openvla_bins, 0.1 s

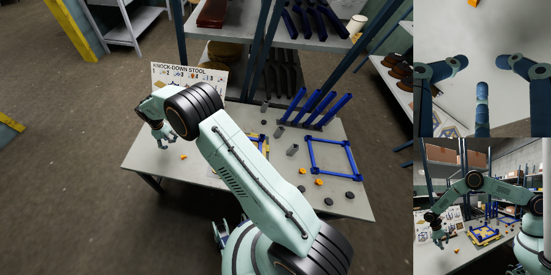R -205 23 824, 12 53 84, -98 21 0, 41, tips 0 -29 146, 24 14 146, -25 15 146. Base. Camera 783, 0 -55 -84

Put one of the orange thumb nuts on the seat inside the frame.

129 130 127 127 126 114 73 128 128 128 128 128 128 128 128 128 128 128 128
